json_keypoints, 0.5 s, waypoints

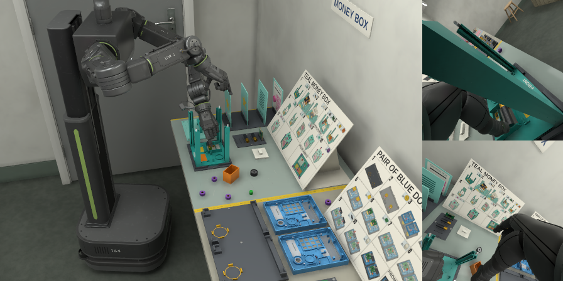R 507 -259 299, 0 0 -100, 100 0 0, 57, tips 13 -9 104, 13 85 105, 5 37 63, -9 34 56, -18 33 50. L 465 -211 56, 17 -4 -98, -30 95 -9, 35, tips 13 -6 105, 12 -72 105, 5 -36 62, -8 -34 55, -18 -33 50. Base. Camera 578 -1679 1092, -6 82 -58, 100 6 -2
{"right": {"points": [507.0, -259.3, 419.3, 468.0, -259.1, 299.4, 545.4, -259.1, 299.2], "thumb": [12.8, -9.3, 103.6], "index": [12.9, 84.8, 105.3], "middle": [5.1, 36.7, 62.6], "ring": [-8.6, 33.9, 55.7], "little": [-18.0, 32.7, 50.4]}, "left": {"points": [444.6, -206.6, 173.6, 457.1, -185.1, 53.0, 473.8, -237.7, 58.0], "thumb": [12.8, -6.3, 104.9], "index": [12.2, -72.0, 105.3], "middle": [5.3, -36.4, 62.2], "ring": [-8.5, -33.8, 55.4], "little": [-17.9, -33.0, 49.8]}, "base": [0.0, 0.0, 0.000]}

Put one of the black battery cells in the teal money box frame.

{"right": {"points": [506.4, -259.3, 417.4, 471.1, -259.3, 297.4, 541.3, -259.3, 297.3], "thumb": [12.8, -4.3, 104.6], "index": [12.9, 80.8, 105.3], "middle": [5.1, 36.1, 62.7], "ring": [-8.6, 34.3, 55.4], "little": [-17.9, 32.6, 49.9]}, "left": {"points": [445.3, -180.8, 280.9, 455.5, -159.2, 160.1, 474.2, -211.2, 165.1], "index": [12.2, -72.2, 105.3], "middle": [5.3, -36.5, 61.7], "ring": [-8.8, -33.9, 54.9], "little": [-17.8, -33.0, 49.8]}, "base": [0.0, 0.2, 0.000]}
